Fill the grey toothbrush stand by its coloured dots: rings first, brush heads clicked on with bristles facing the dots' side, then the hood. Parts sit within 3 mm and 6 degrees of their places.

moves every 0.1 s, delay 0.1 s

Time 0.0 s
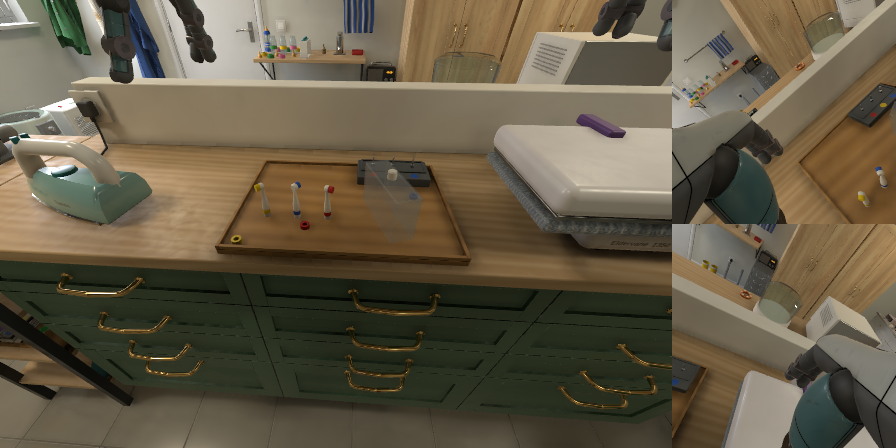C541 R588507345500600500532500595119t521486652i530630654m506630655e647503242 L443517355500600499469499405119t521514652i530370654m506370654e346525294

hold
Li499500500m500502500
Li497500500m500524498
Li494500500m500554482
Li493500499m502567454
Lm503549448
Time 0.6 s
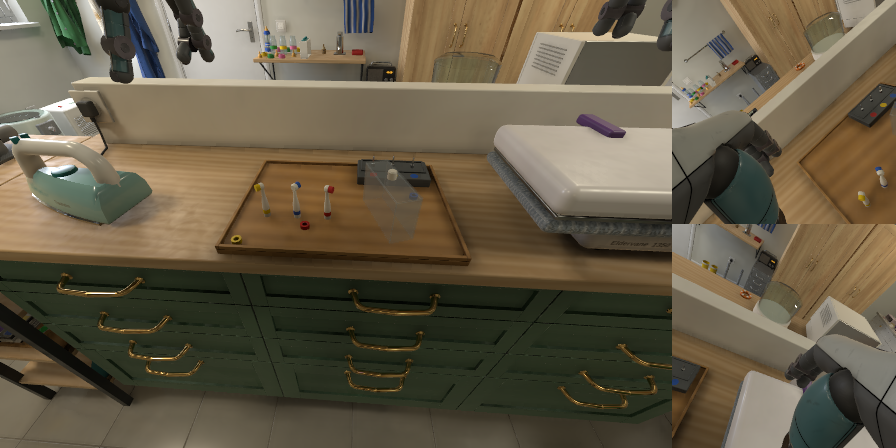C541 R588507345500600500532500595119t521486652i530630654m506630655e647503242 L443517355500600499469499405103t521514652i525371653m506411645e346525294

Lm502522462
hold
Lm500502492
Li499501500m500500494
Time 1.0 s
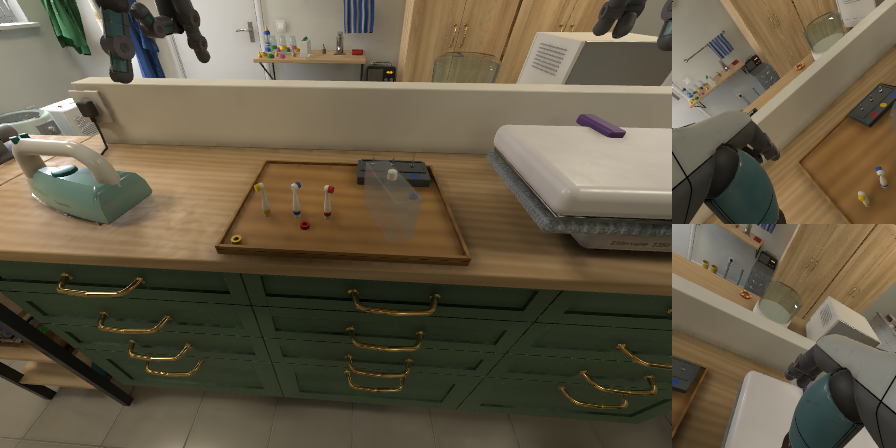C541 R588507345500600500532500595119t521486652i530630654m506630655e648503242 L443517355500600499469499405083t522514652i522374654m508446598e346525294

L505505499500496500500t500497501i500504501
L513512497500489500500t500493501i500507500
L524522494500481500500t500490501i500507499
L533529492501474500500t500489501i500507499
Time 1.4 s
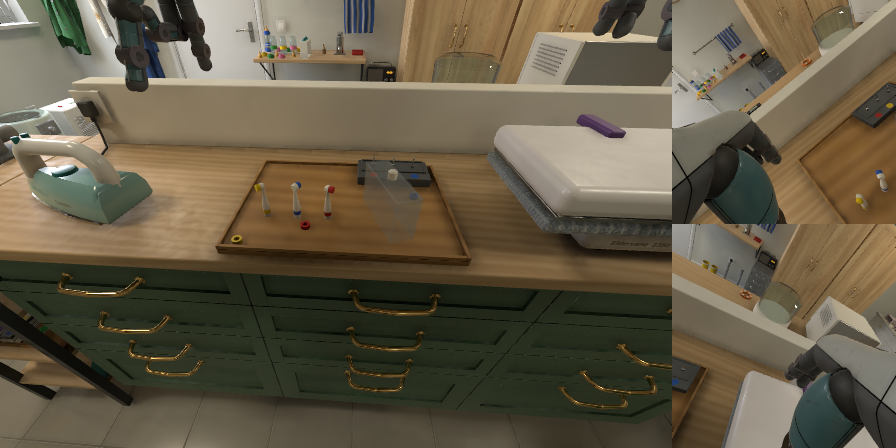C541 R588507345500600500532500595119t521486652i530630654m506630655e648504242 L445519354500600499476499403078t522511653i522381656m508446593e347525296

L539535490501469500500t500490500i500507499
L541537489500467500500t500490500i500509500e539483539
L539535490500469501500t500489500i500511496e541475536
L534529492500472501500t500490499i501511490e538464527
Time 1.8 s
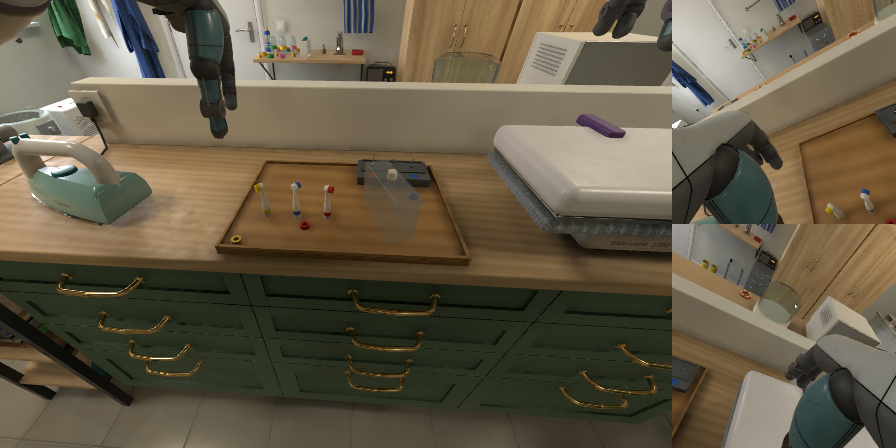C541 R588507345500600500532500595119t521486652i530630654m506630655e648504242 L461534350501600500521500402056t522496653i522393654m508446593e358522308

L530526492500475501500t500490493i502510485e536454518
L530527492500472500500t501489487i502509485e541444514
L531532491500466500500t502490483i502509490e553442516
L531536492501463501500i502509496e561450519
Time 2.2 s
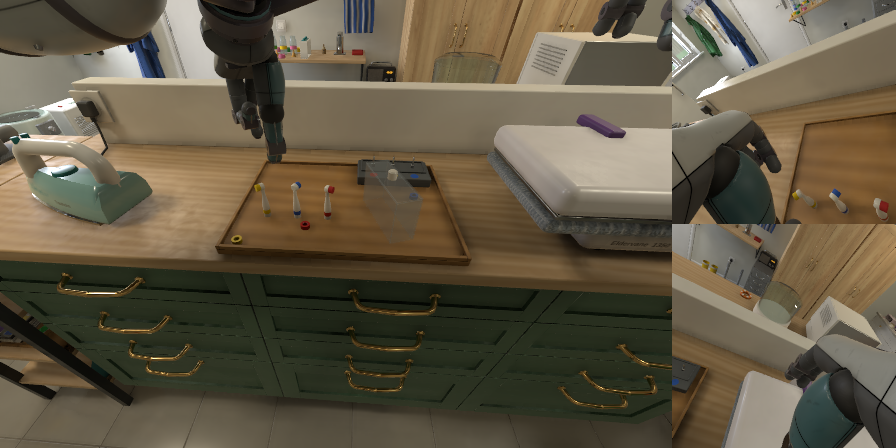C541 R588507345500600500532500595119t521486652i530630654m506630655e648503242 L474546347500600501557501418034t523481644i524408637m508446593e374505317

L529540494501465501500t501494492i501503499e561467521
L524544495500468501500t500493497i500503500e555490524
L519547496499471500500t500493499i500501500e548496520
L512545497499475500500t500502502i500503499m500500499e538496514
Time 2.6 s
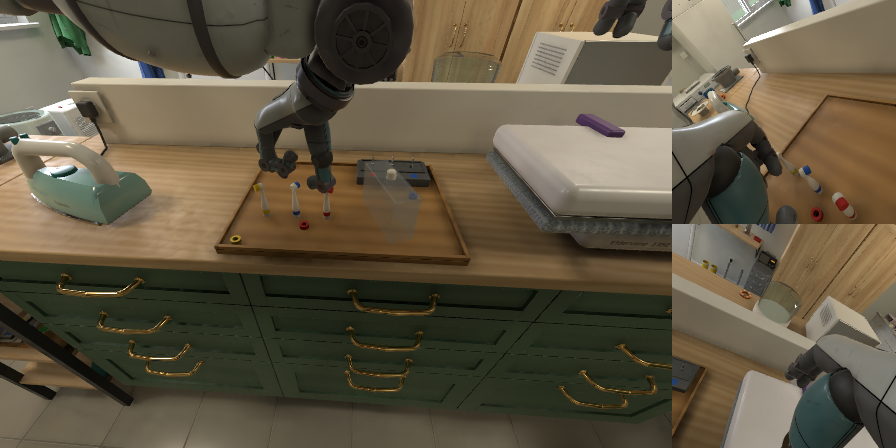C541 R588507345500600500532500595119t521486652i530630654m506630655e647503242 L484562344498600501588503453023t524473634i525414635m508446593e397491325

L506535498500480500500t500504499i500501500m500500501e526499509
L502522499500487500500t500501499i500502500m500500501
L500510500500494500500t500495498
hold
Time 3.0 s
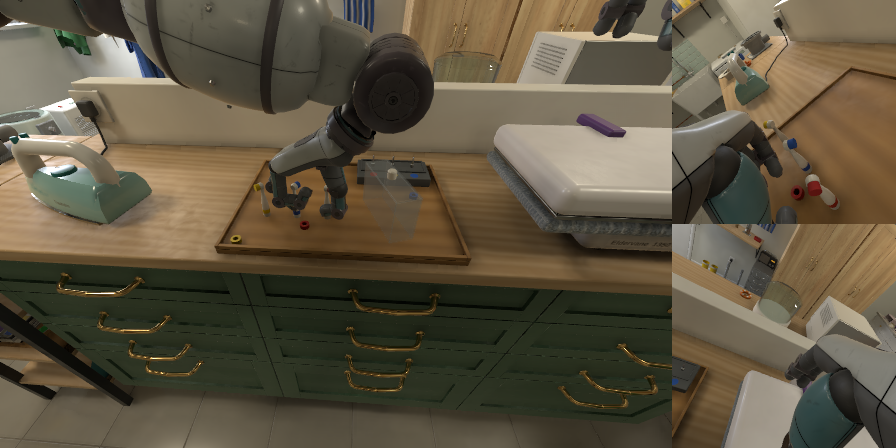C541 R588507345500600500532500595119t521486652i530630654m506630655e647503242 L487575343497600501597503476023t524474634i525416635m508446593e408491330

Lt500495500
L500500499t500499500i500502500m500500499
Li500501500m501500500
L499503501t500498500i500503500
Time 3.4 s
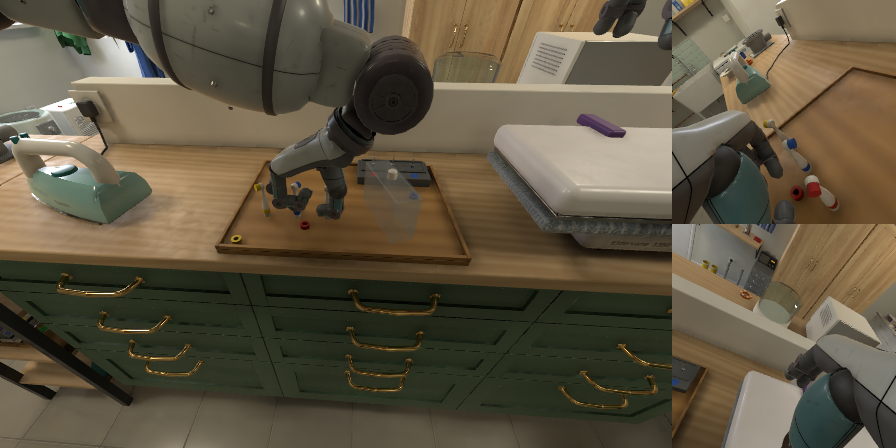C541 R588507345500600500532500595119t521486652i530630654m506630655e647503242 L487575343497600501597503477017t524469633i526417635m508446593e409491330

L498504502t500496500i500502500
L498505502t500499500i500501500
L498505501t500499499i500502499m499500497
L498505501t500499500i500501500m499500500
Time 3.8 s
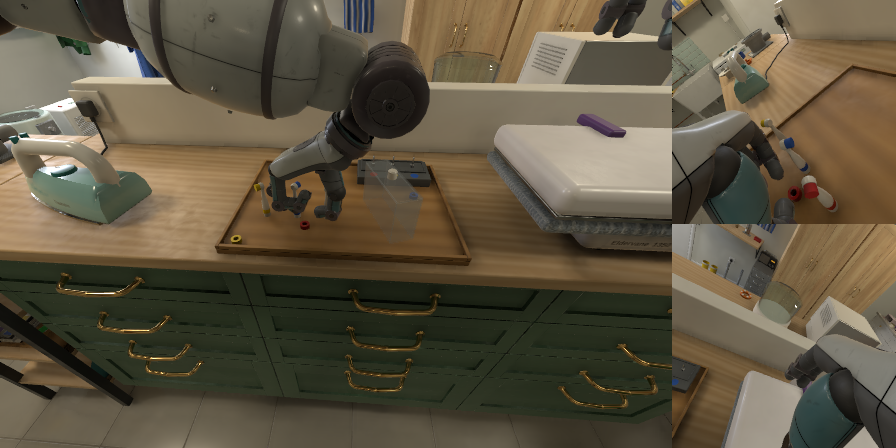C541 R588507345500600500532500595119t521486652i530630654m506630655e648503242 L486577344497600501597503476014t524467633i526419635m509446593e408492330

L498505501t500499500i500501500m499500500
L498505501t500499500i500501500m500500498
L498505501t500501500i500499500m500500501
L498505501t500499500
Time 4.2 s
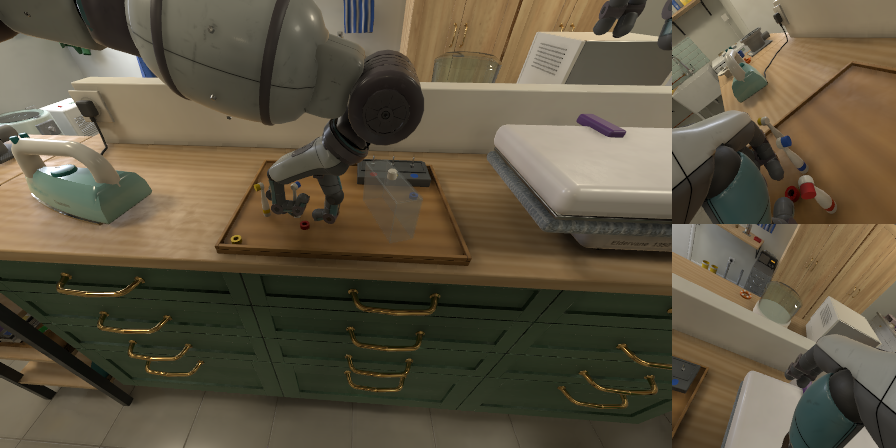C541 R588507345500600500532500595119t521486652i530630654m506630655e647503242 L485579344497600501597503476012t524465633i526420635m508446592e408493331

L498505501
L498506501
L499506501
L499506501
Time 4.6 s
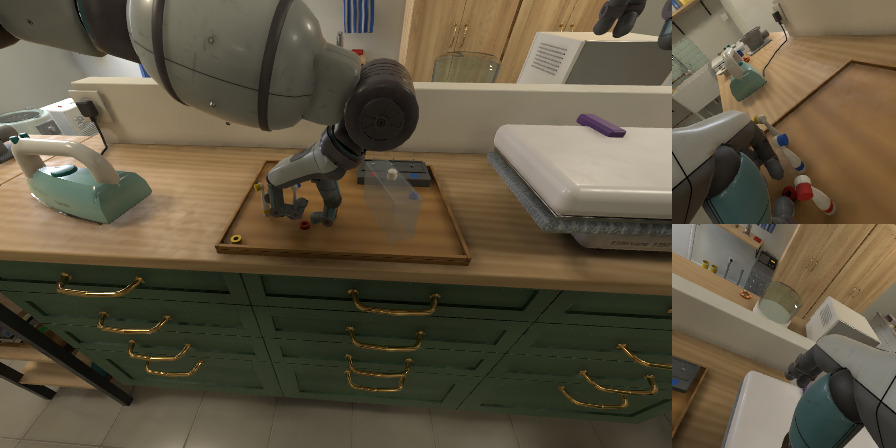C541 R588507345500600500532500595119t521486652i530630654m506630655e647503242 L485581345497600501597503476012t524465633i526419635m508446593e407494331

L500505500
L500505500
L500506500
L500506500
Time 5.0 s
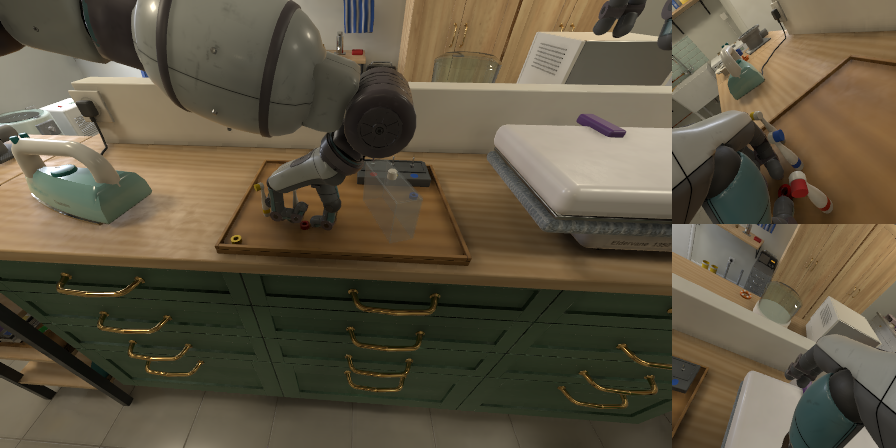C541 R588507345500600500532500595119t521486652i530630654m506630655e647503242 L484583345497600501597503476012t524465633i526419635m508446593e407496332

L500506500
L500506500
L500506500
L500500500
